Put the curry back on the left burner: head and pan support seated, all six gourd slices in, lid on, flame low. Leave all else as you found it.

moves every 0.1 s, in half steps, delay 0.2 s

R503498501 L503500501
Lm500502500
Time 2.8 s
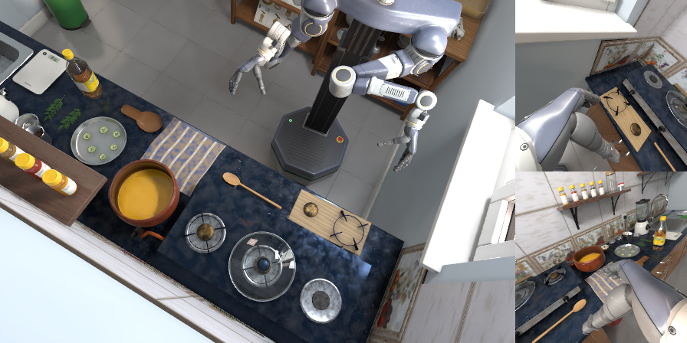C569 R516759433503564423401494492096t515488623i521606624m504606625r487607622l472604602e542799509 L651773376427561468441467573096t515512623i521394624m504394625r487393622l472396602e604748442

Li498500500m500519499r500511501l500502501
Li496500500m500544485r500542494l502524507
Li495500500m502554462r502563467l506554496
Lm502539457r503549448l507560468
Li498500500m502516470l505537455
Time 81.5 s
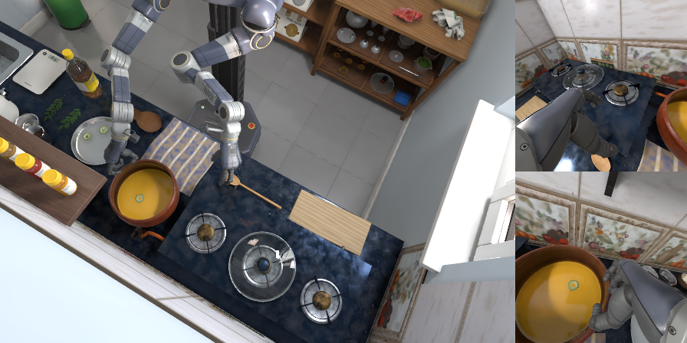C569 R395798375522595477422502437030t516516607i516578608m506543574r490540566l478539559e380772476 L489780360462591484461500592086t515504624i524403625m506403626r490460566l479461559e456753454

R434528601512526505500e479534566
R435542599510526505500e489538569
R438554594510526505500e495540569
R441564591510526505500e503540568
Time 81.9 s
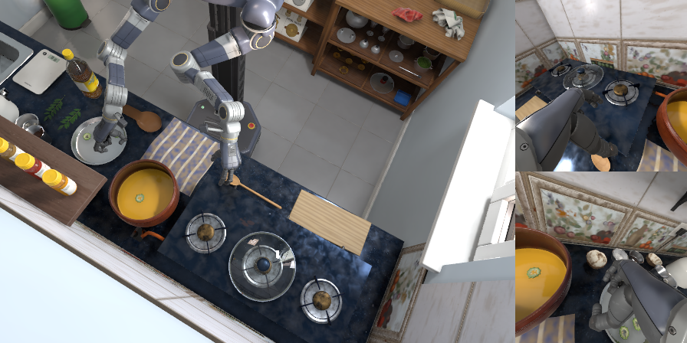C569 R380804397514597480411503454030t516516607i516578608m506543574r490540566l478539559e375780491 L489780360462591484461500592086t515504624i524403625m506403626r490460566l479461559e456753454

R442566588510526505500e512540568
R444566586509526503500e515536567
R446570581509522503500e520534563
R452574572508518504500e525532559
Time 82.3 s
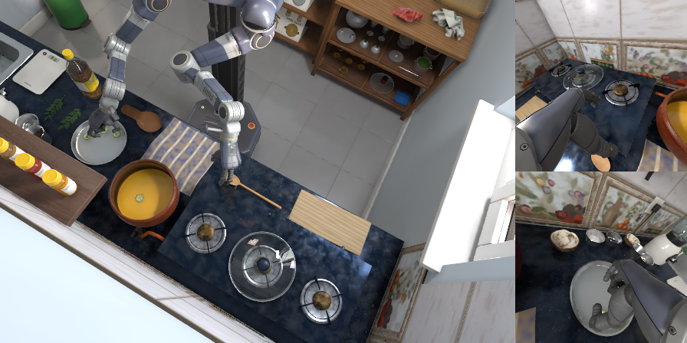C569 R368816414508598484405503470030t516516607i516578608m506543574r490540566l478539559e377789507 L489780360462591484461500592086t515504624i524403625m506403626r490460566l479461559e456753454

R468574550503512503500e527526544
R485564526
R497538509
R501512504
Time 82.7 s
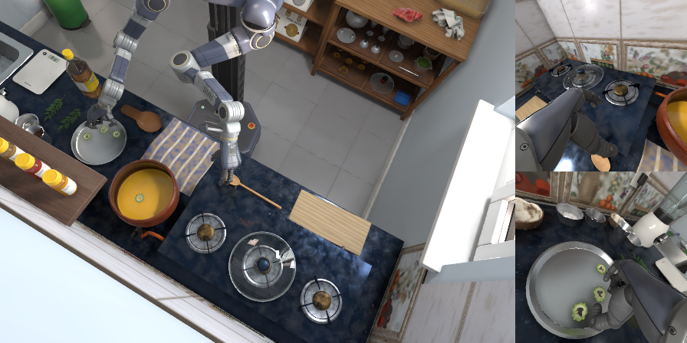C569 R358832427505599486402502481030t516516607i516578608m506543574r490540566l478539559e383795517 L489780360462591484461500592086t515504624i524403625m506403626r490460566l479461559e456753454

hold
hold
hold
hold
R502496499
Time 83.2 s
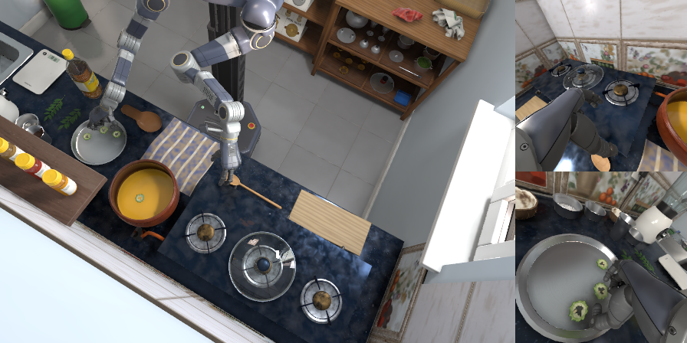C569 R358835427505599487402502481030t516516607i516578608m506543574r490540566l478539559e384796518 L489780360462591484461500592086t515504624i524403625m506403626r490460566l479461559e456753454

hold
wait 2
R492512507
R483526512
R483534512501500502500
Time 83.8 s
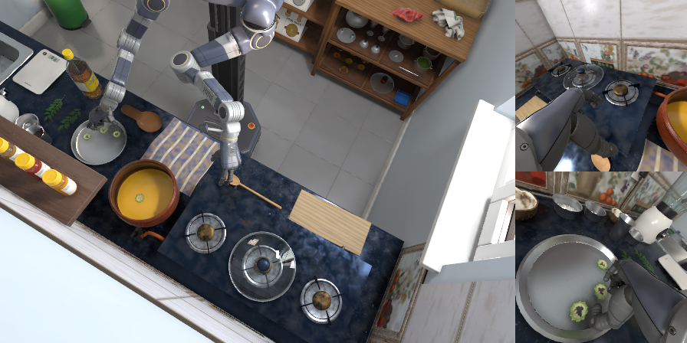C569 R357836427505599486402502481030t516516607i516578608m506543574r490540566l478539559e384796518 L489780360462591484461500592086t515504624i524403625m506403626r490460566l479461559e456753454

R488532508
R496518506
R501504502500500500500
hold
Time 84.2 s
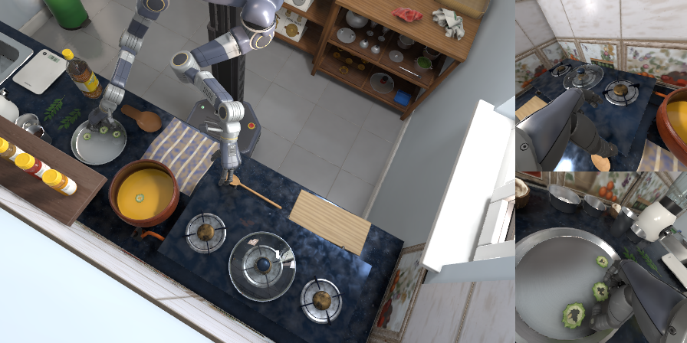C569 R354843429504599487402501481030t516516607i516577608m506543574r490540566l478539559e386797520 L489780360462591484461500592086t515504624i524403625m506403626r490460566l479461559e456753454

Ri499501500
Rt500503500i500496500
Rt501512499i501488500
hold
Rt500502499i500499499
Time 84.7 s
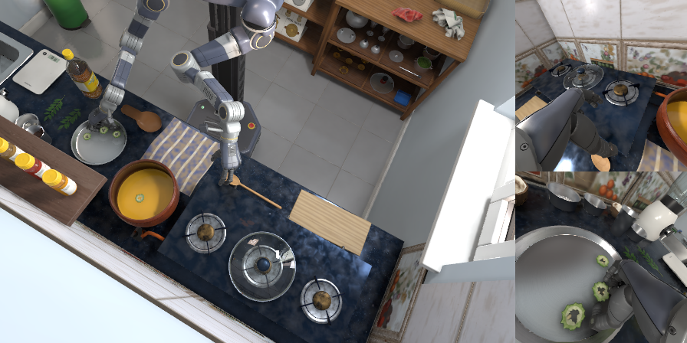C569 R354843429504599487402502481027t516517607i516575608m506543574r490540566l478539559e385797520 L489780360462591484461500592086t515504624i524403625m506403626r490460566l479461559e456753454

Rt500501499i500499498m500500497r500500497l501500497
hold
Rt500503499i500496499m500500497r500500497
Rm500500497r500500497l500500498
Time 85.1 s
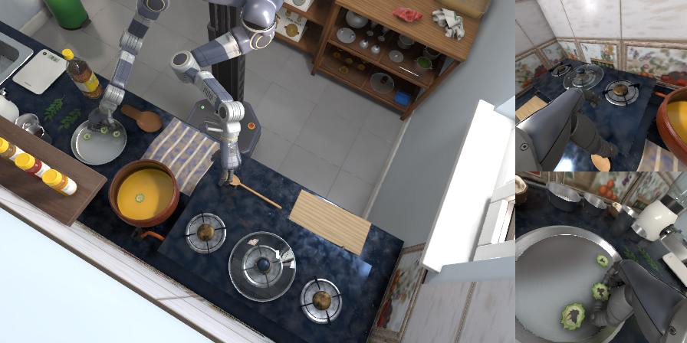C569 R354843429504599487402502481020t516522606i517571607m506543572r490540563l479539557e385797520 L489780360462591484461500592086t515504624i524403625m506403626r490460566l479461559e456753454

Rm500500497l500500498
Rt501503500m500500497r500500497l500501498
Ri501496499m500500497l500501498
Rt500503500m500500497r499501498l500501498
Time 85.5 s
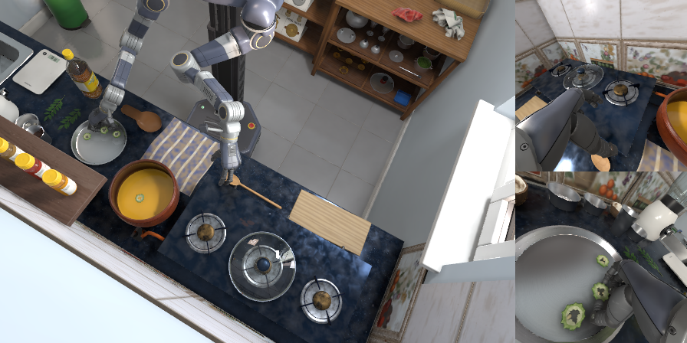C569 R354843429504599487402502481019t516523606i517571607m506543569r491540561l479539555e385797520 L489780360462591484461500592086t515504624i524403625m506403626r490460566l479461559e456753454

R503496501
R503480501t500504499i500496499m500501498r500501499l500501499
R506458498e480488492
R517434480498496501500r500501499
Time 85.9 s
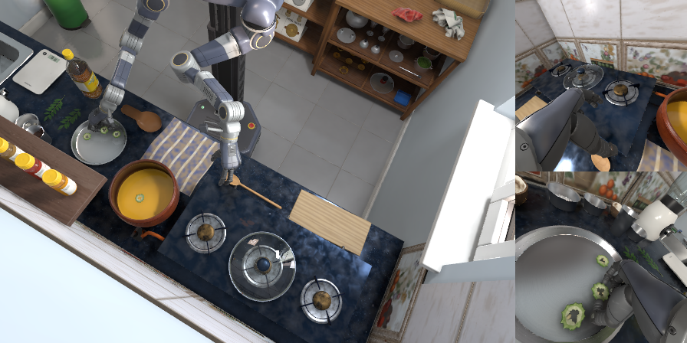C569 R354841429504599487402502481018t517523606i517569607m506544565r490541558l478541553e385797520 L489780360462591484461500592086t515504624i524403625m506403626r490460566l479461559e456753454

R531418460497490499500
R549416438495486497500t500502500i500498500m500500501r500500501l501500501
R561422421493484498500m500500502l501499501e471464430
R565424416492482496500m500499503r500500502l500499502e475458422
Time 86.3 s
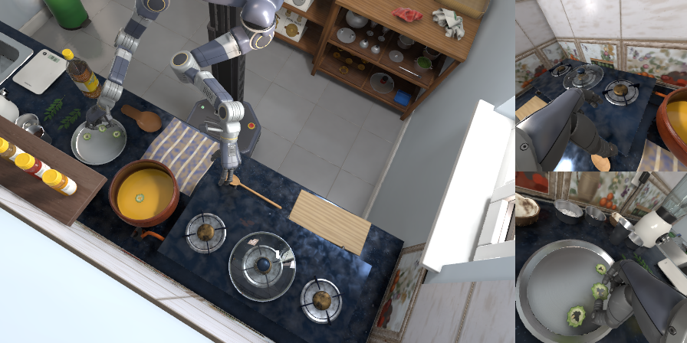C569 R359827423505599486403502477018t517524606i517569607m506545564r490542558l478541552e379792512 L489780360463591484461500592086t515504624i524403625m506403626r490460566l479461559e456753454

R565424416492482496500t500503499i500497499e482458420
R567426415491482497500e490456419
R566428413491482497500e499454418
R567438409491480497500t501504499i501496499l501500499e509454419
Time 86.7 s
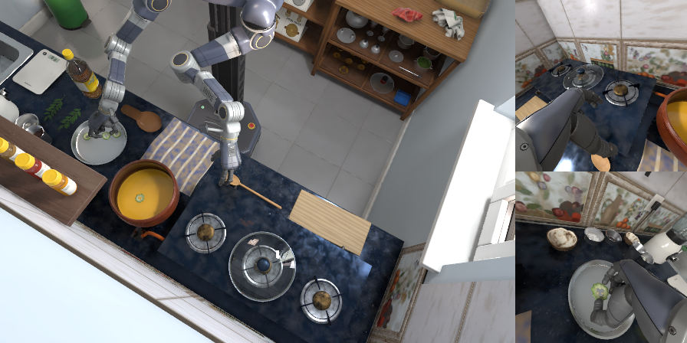C569 R373811404510598481407503464018t516524607i517569608m506544567r490542560l478540554e375783495 L489780360463591484461500592086t515504624i524403625m506403626r490460566l479461559e456753454

R572454403491480497500m500501499r500500499e520456420
R572472399491482497500m500501498r500500498e532460422
R572486397491482497500l500501499e541462426
R573494394491482497500r500501499l500501499e550462427
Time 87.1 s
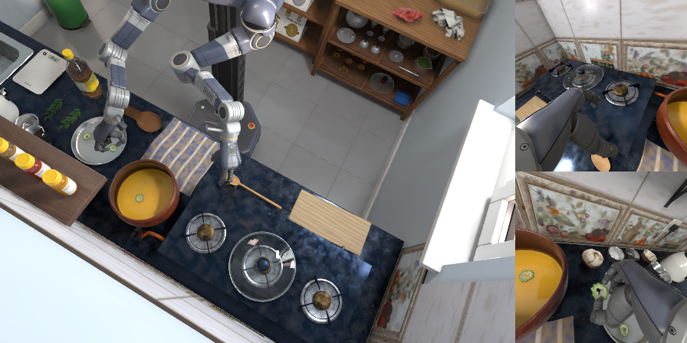C569 R388799383516596477413502450018t517524607i517569608m506544567r490542559l479540554e380773477 L489780360462591483461500592086t515504624i524403625m506403626r490460566l479461559e456753454

R571502395491482497500t500505498m500500499e559462430
R567522401491482497500e566468439
R559548411491482497500e570478450
R538580441493490498500e562496469
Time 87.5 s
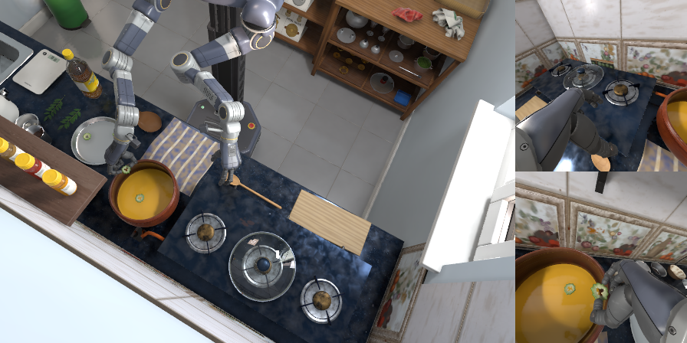C569 R406800357523594474422501437017t517524607i517569608m506545565r490542558l479541553e392765462 L489780360462591484461500592086t515504624i524403625m506403626r490460566l479461559e456753454

R515602474
R501598496
R497574503
R496540506
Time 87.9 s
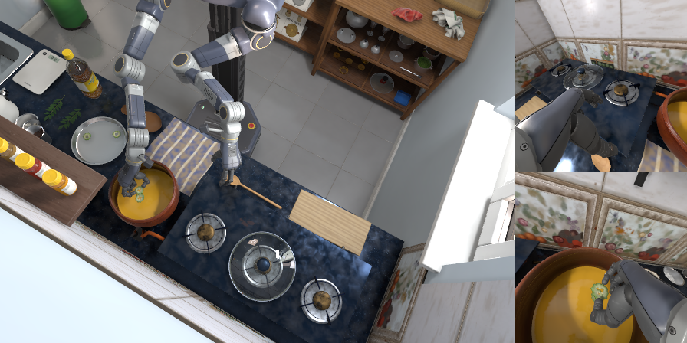C569 R412819348525593473425501433017t517524606i517569608m506545565r490542558l479541553e404766457 L489780360462591484461500592086t515504624i524403625m506403626r490460566l479461559e456753454

Rt500502499i500497499
R497500505i500498499m500500502r500499501l500499501
hold
Rm500499502r500499502l500499501
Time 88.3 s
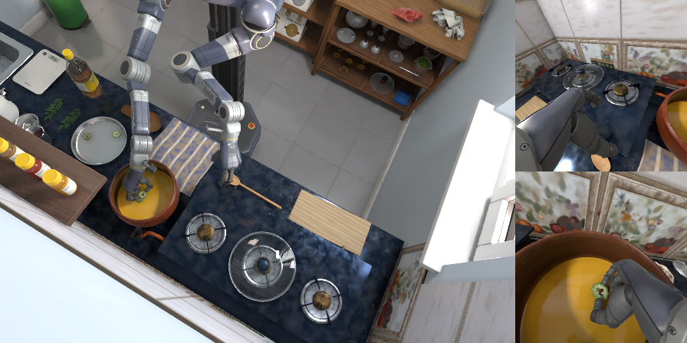C569 R412824348525593473425500434017t517524606i517569608m506545565r490542558l478541553e405767458 L489780360462591484461500592086t515504624i524403625m506403626r490460566l479461559e456753454

Ri500497499l501500501
R499500504
hold
R499498504
hold
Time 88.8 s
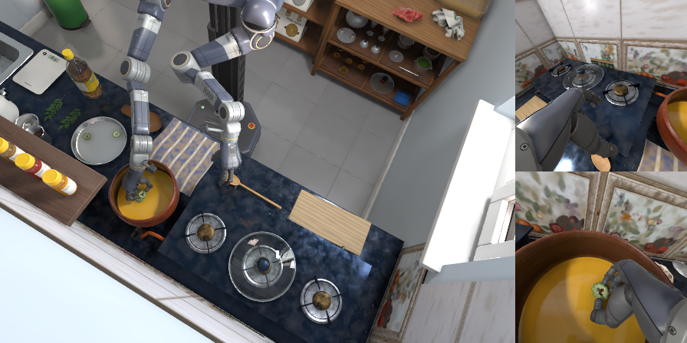C569 R412825348525593473425500434017t517525606i517569608m506544567r490541560l479540554e405767458 L489780360462591484461500592086t515504624i524403625m506403626r490460566l479461559e456753454

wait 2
R501496504t500501500i500498500
Rt500499500i500499500
R499494504t500498500i500502500
R501490504t500497500i500503500
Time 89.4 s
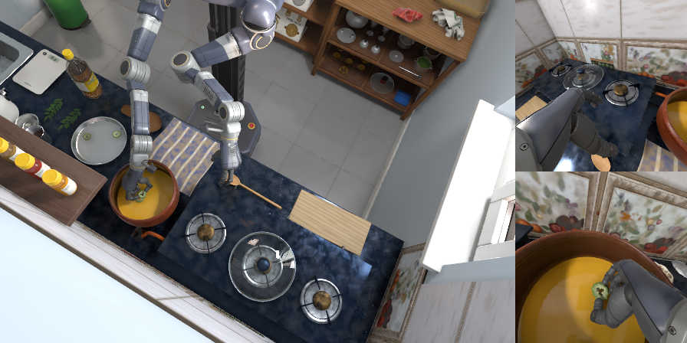C569 R411824348525593473425500434018t517524607i517569608m506544567r490541560l479540554e405767458 L489780360462591484461500592086t515504624i524403625m506403626r490460566l479461559e456753454

R501464504503500501500t499496500i499505500
R501434504503500503500t499494501i499507500m500500503r500500502l500500502
R494404513506500506500m500500505
R480392528511500507500t500497500m500500505r499500503l500500503e463464497
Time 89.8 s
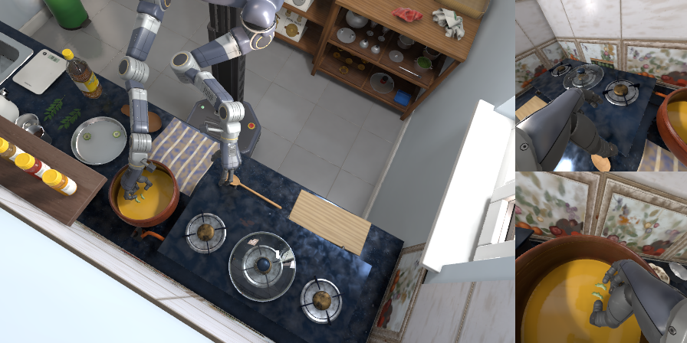C569 R411817348523594474425500434025t516519607i516575608m506543568r490541561l479540555e403766458 L489780360462591484461500592086t515504624i524403625m506403626r490460566l479461559e456753454

R453412555511500509500m500500504e440482517
R428450582511500509500r500500502e424510544
R413480595511500507500r500500502l500499501e423526561
R409494601511498507500e430530569
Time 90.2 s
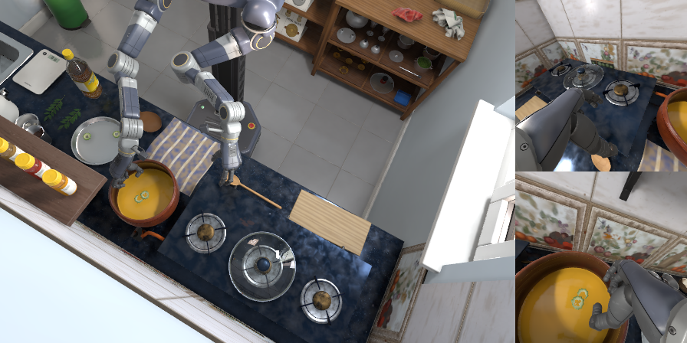C569 R402799359517597480425500434029t516516607i516578608m506543574r490541564l479540558e390763462 L489780360462591484461500592086t515504624i524403625m506403626r490460566l479461559e456753454

R409506601511498507500r500499501l500499501e437530573
R413514600511500507500r500499501e445530577
R413528595511500507500l501500501e458532577
R414540591511500507500e468534578
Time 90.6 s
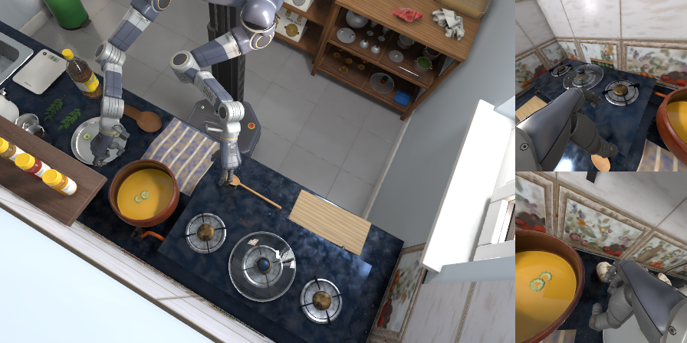C569 R381800381512598487425500434029t516516607i516578608m506543574r490540566l478539559e376770479 L489780360462591484461500592086t515504624i524403625m506403626r490460566l479461559e456753454

R417552588511500507500e477534579
R420562585511500507500e485534576
R422564582511500507500e492532574
R423564582509500508500e498528572
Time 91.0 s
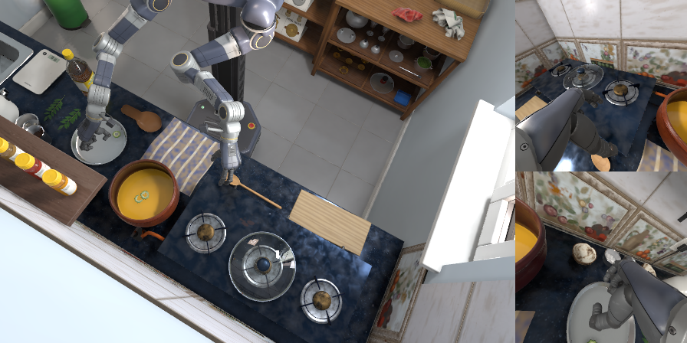C569 R362811400506600495425501434029t516516607i516578608m506543574r490540566l479539559e370778497 L489780360462591484461500592086t515504624i524403625m506403626r490460566l479461559e456753454

R425568579508500506500
R431574571508502506500
R453576549
R478568528
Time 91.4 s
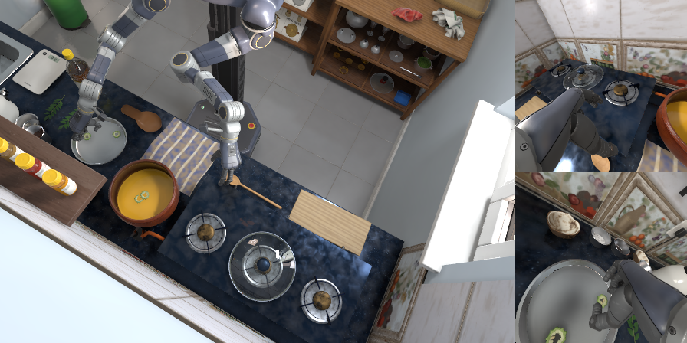C569 R344828418502600502424502435029t516516607i516578608m506543574r490540566l479539559e371785512 L489780360462591484461500592086t515504624i524403625m506403626r490460566l479461559e456753454

R493540511
hold
R504498501
Re493494498
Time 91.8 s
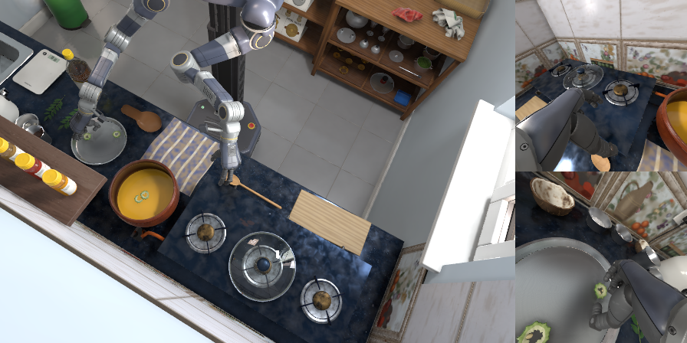C569 R341836420501600502424502435029t516516607i516578608m506543574r490540566l479539559e374788515 L489780360462591484461500592086t515504624i524403625m506403626r490460566l479461559e456753454

hold
hold
hold
hold
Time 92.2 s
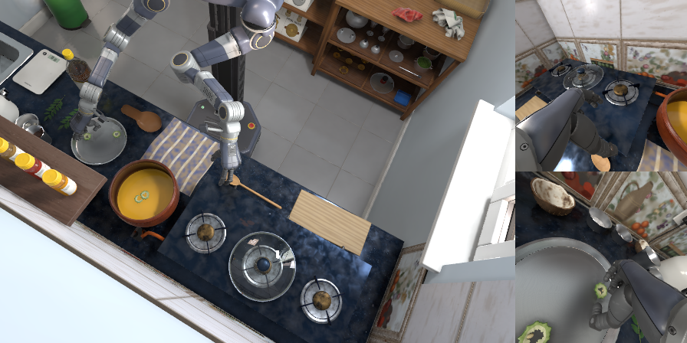C569 R342836420501600502424502435029t516516607i516578608m506543574r490540566l479539559e373787515 L489780360463591484461500592086t515504624i524403625m506403626r490460566l479461559e456753454

hold
R504496499
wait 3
R489512504
R477524506
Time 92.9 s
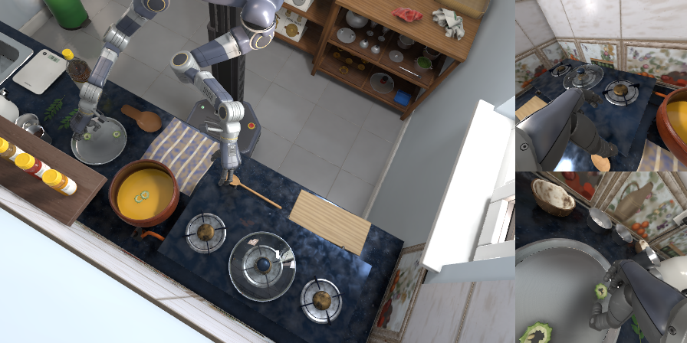C569 R342836420501600502424502435029t516516607i516578608m506543574r490540566l479539559e373787515 L489780360462591484461500592086t515504624i524403625m506403626r490460566l479461559e456753454

R478530505
R486530502
R494518502
hold
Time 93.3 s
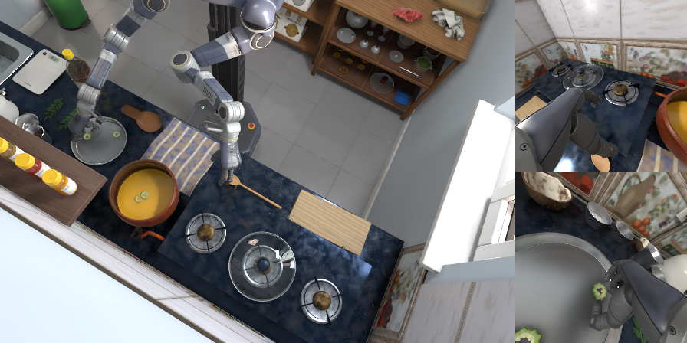C569 R337842421501600502424502435029t516516607i516578608m506543574r490540566l479539559e374788515 L489780360463591484461500592086t515504624i524403625m506403626r490460566l479461559e456753454

hold
Rt501508499i501492500
Rt501512499i501488500
Rt501510500i501492500
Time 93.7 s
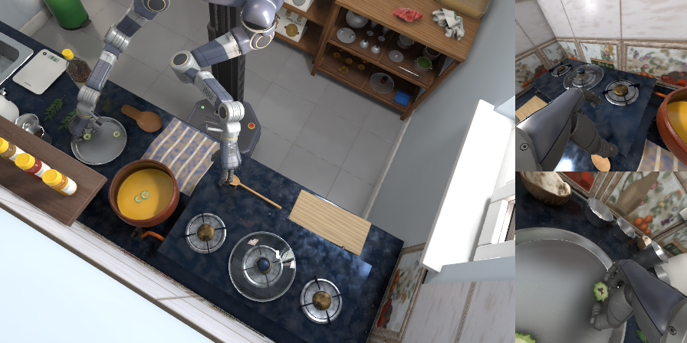C569 R337843420501600501424502435023t516520606i517573607m506543574r490540566l479539559e374788515 L489780360462591484461500592086t515504624i524403625m506403626r490460566l479461559e456753454

Rt500499500i500500499m500500499r500500499l500500499
Rt500500499i500499499m500500497r500500497l500500497
hold
Rt500503499i500497499m500500497r500500497l501500497
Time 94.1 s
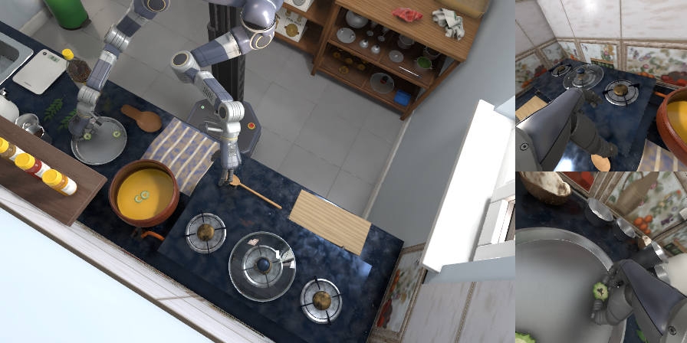C569 R337843421501600502424502435019t517523606i517571607m506543572r490540564l479539557e374788515 L489780360462591484461500592086t515504624i524403625m506403626r490460566l479461559e456753454

Rt500504500i500497500m500500497r500500497
Ri500497500m500500497l501501498
Ri501497499m500500497r500500497l500501498
Rt501504499i501496499m500500497l500501498
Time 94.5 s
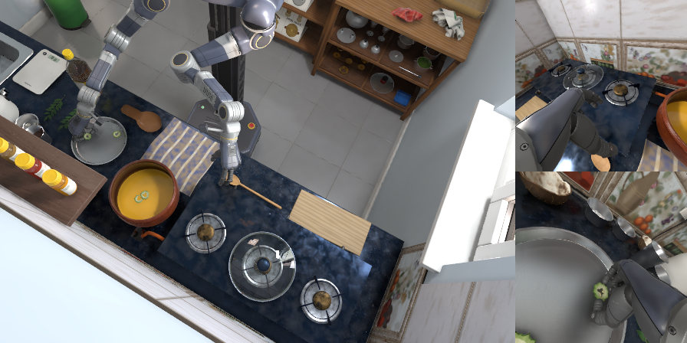C569 R337843421501600502424502435018t516524606i517570607m506543569r490540561l479540555e374788515 L489780360462591484461500592086t515504624i524403625m506403626r490460566l479461559e456753454

Rm500500497r500501498
Rm500501498l500501499
hold
R503488501r500501499
R504466501
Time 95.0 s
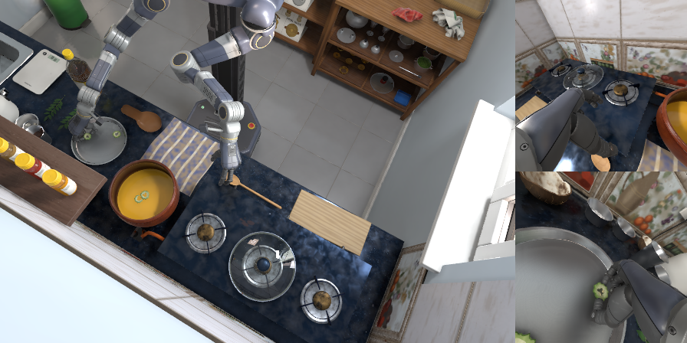C569 R337843421501600502424502435017t517524606i517569607m506544565r490541559l479541553e374788515 L489780360462591484461500592086t515504624i524403625m506403626r490460566l479461559e456753454

R515442489
R534424470497498497500r499501499e481478479
R555418450494498494500t500502499i500498500m500500501r500501500e482474464
R573422434491498492500m500500502r500500501l500499501e490474449
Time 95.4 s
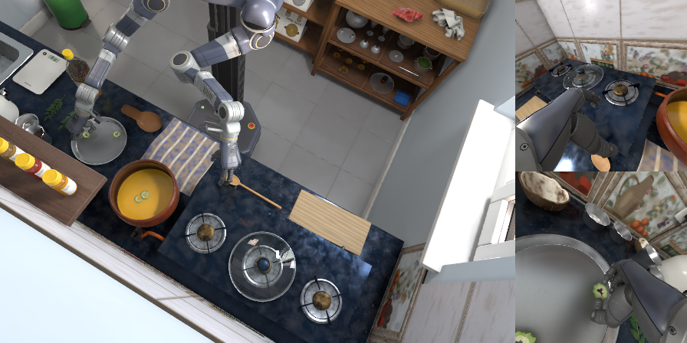C569 R339834419502600501424502435017t517525606i518569607m506544565r490542558l478541553e371785513 L489780360463591484461500592086t515504624i524403625m506403626r490460566l479461559e456753454

R583426425491498492500r500499502e494474437
R585426424489498493500m500500502l500499502e497472432
R585428424489498493500
R585426424491498490500
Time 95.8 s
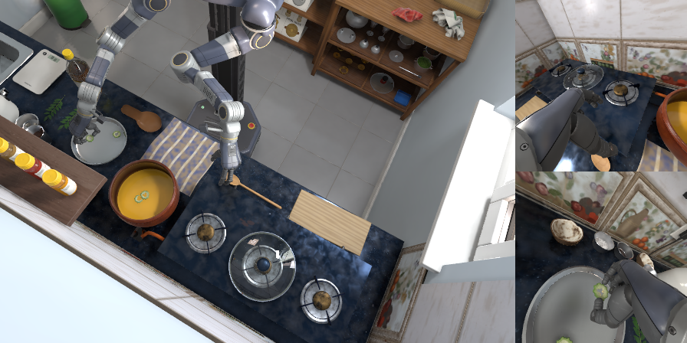C569 R355817404507600495426502433017t517525606i517569608m506544567r490541559l478540554e370780501 L489780360463591484461500592086t515504624i524403625m506403626r490460566l479461559e456753454

R587434423491496490500
R590444420489496491500e521464424
R595460419489498491500e530466425
R601476417489498491500e543474425
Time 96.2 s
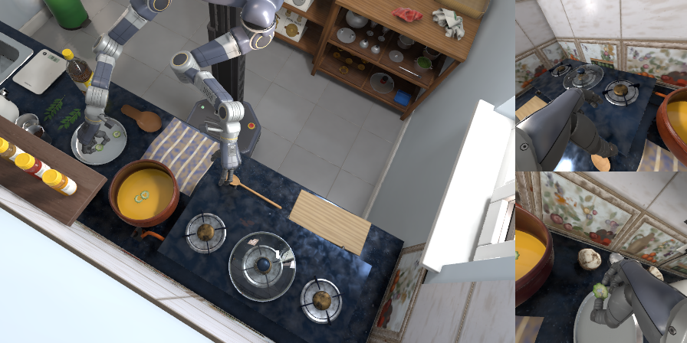C569 R374803386514598488427502432017t517525606i517569608m506544568r490541560l478540555e373773484 L489780360463591484461500592086t515504624i524403625m506403626r490460566l479461559e456753454

R603490416489498491500e554480428
R602496414489498493500e561476430
R599508417487498494500e566478437
R595528423487498492500l501500500e573486445
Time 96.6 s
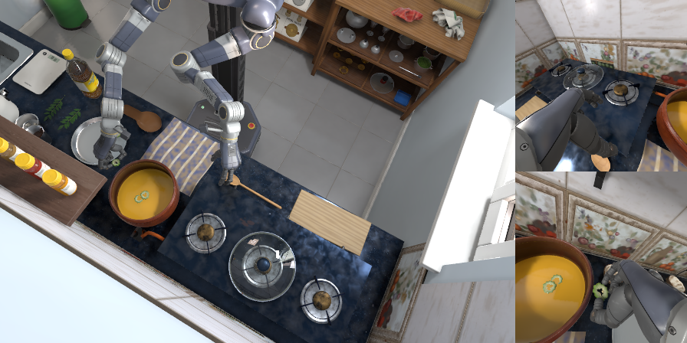C569 R396798367521596481428502430017t517525606i517569608m506544568r490541560l478540555e384767468 L489780360463591484461500592086t515504624i524403625m506403626r490460566l479461559e456753454

R575560440491498492500t500503499i500496499e570500463
R544594467495500497500m500500499r500501499l501500499e555514480
R515604489t501504499m500500498l500501499
R502588499r500501498l500501498
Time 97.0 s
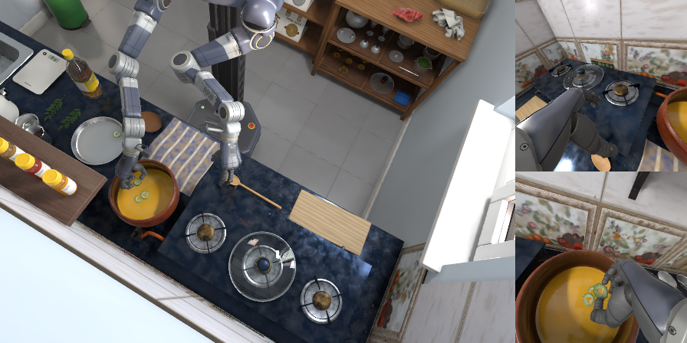C569 R415811351526593475429501429016t517525606i517568608m506544567r490541560l479540554e398766460 L489780360462591484461500592086t515504624i524403625m506403626r490460566l479461559e456753454

R497558503m500500498
R497524505
Rt500502499i500498499m500500501r500500501
Rl500499501
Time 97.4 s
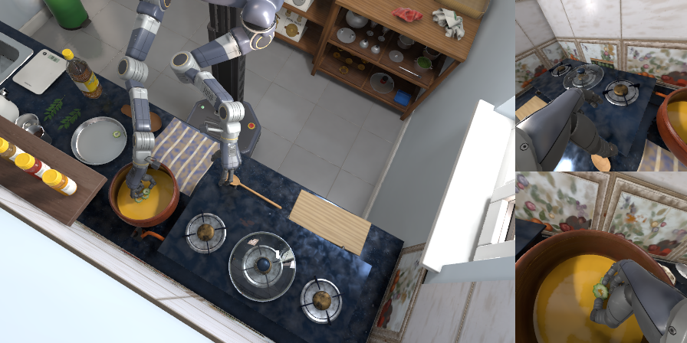C569 R416824351526593474429500429016t517525606i517568608m506544565r490542558l478541552e403770460 L489780360462591484461500592086t515504624i524403625m506403626r490460566l479461559e456753454

Rm500500502r500499502l501499502
hold
hold
R499498504
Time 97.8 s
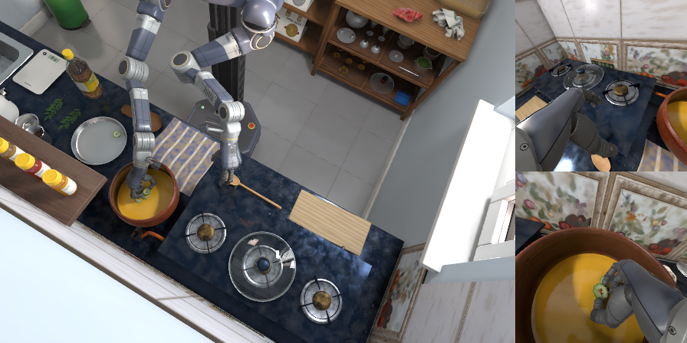C569 R416824351526593474429500429016t517525606i517568607m506544567r490541560l479540554e402770460 L489780360462591484461500592086t515504624i524403625m506403626r490460566l479461559e456753454

hold
R499500504
hold
hold
R501496502i500498500m500500501
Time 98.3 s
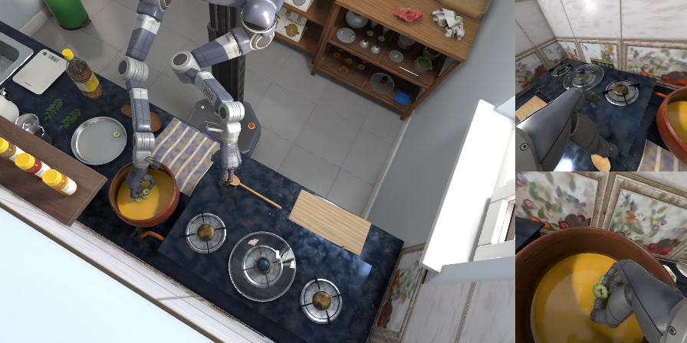C569 R415825351526593474429500429016t517525606i517568607m506544567r490541560l479540554e402770460 L489780360462591484461500592086t515504624i524403625m506403626r490460566l479461559e456753454

R501494502t500501500i500499500
R501494504t500499500i500501500m500500499
R501490504t500498500i500502500m500500499
R501464504t500496500i500504499
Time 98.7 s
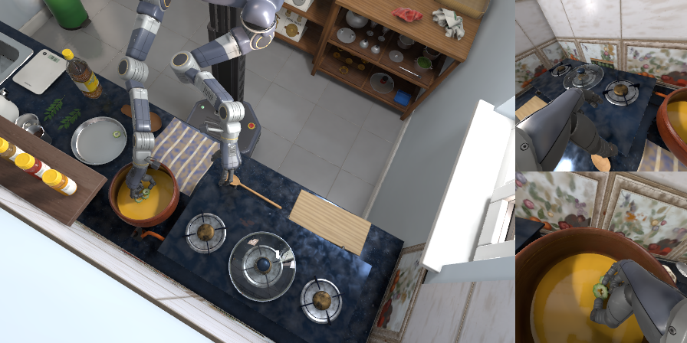C569 R415824351526593474429500429017t517525607i517569608m506544568r490541560l479540554e402770460 L489780360462591484461500592086t515504624i524403625m506403626r490460566l479461559e456753454

R499434504t499495500i499504500
R492406515t498493500i499507500m500499503r500500502l500500502
R486392528502504499500m500499505r500498503e461474504
R476416542506522500500m500500505r500498503
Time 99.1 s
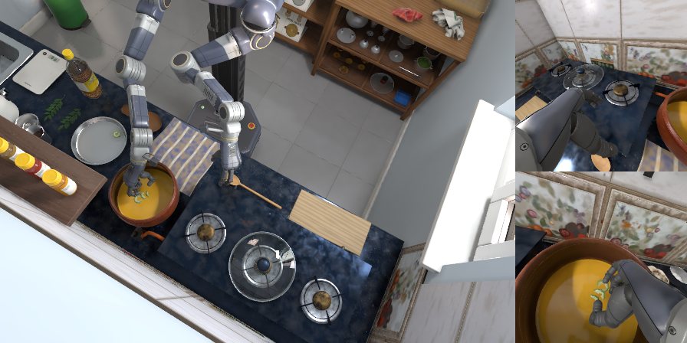C569 R414808353526593474429500430027t516518607i516576607m506544569r490541561l479540555e398768461 L489780360462591484461500592086t515504624i524403625m506403626r490460566l479461559e456753454

R468452550512542498500t500499500m500500504r500499503l500500502
R463478560514552498500
R455490569514554498500l500500502
R451498575514554498500m500500501r500501501
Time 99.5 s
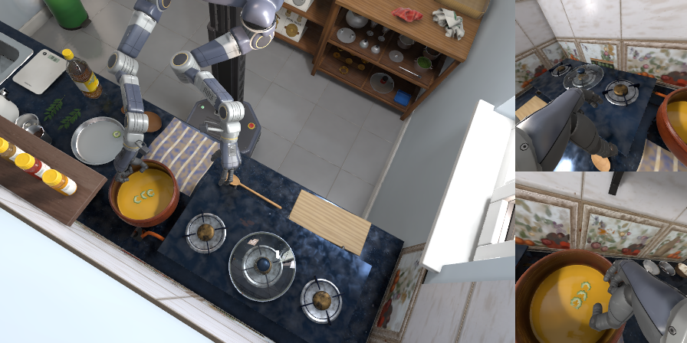C569 R406798364519595474411506455029t516516607i516578607m506543573r490540565l478540558e393765462 L489780360462591484461500592086t515504624i524403625m506403626r490460566l479461559e456753454

R449500577515554499500r500501501e486502509
R449502577515552499500l500499501
R449504576514552498500
R452512572514554498500
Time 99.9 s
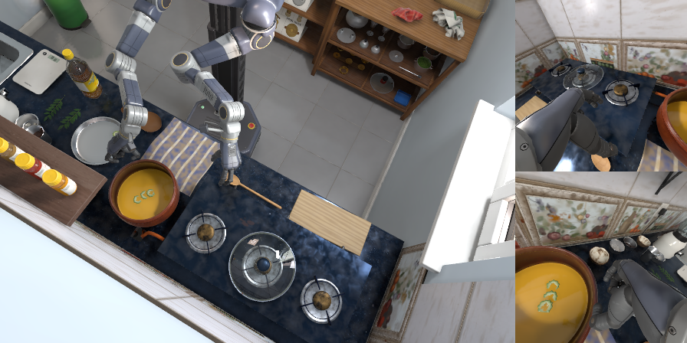C569 R396798378511597477401509489029t516516607i516578607m506543574r490540566l478540559e390767464 L489780360462591484461500592086t515504624i524403625m506403626r490460566l479461559e456753454

R453520570515554499500
R456530567515554499500
R460538565514554498500
R462548563514552498500e483494507
